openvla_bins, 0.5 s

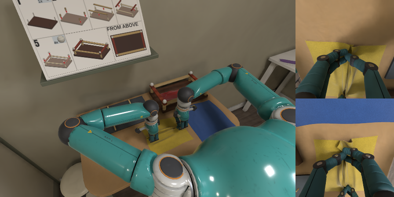R 176 151 829, 3 72 70, 39 63 -67, 0, tips 0 -4 142, 12 2 144, -12 4 145. L 23 212 793, 5 73 68, -39 -62 69, 0, tips 0 9 144, 12 -1 145, -12 -1 145. Base. Camera 719, -3 -72 -69

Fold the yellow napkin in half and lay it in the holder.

128 123 123 128 128 128 0 128 128 128 128 128 128 128 128 128 128 120 118 130 127 129 0 128 128 128 128 128 128 128 128 128 128 128 128
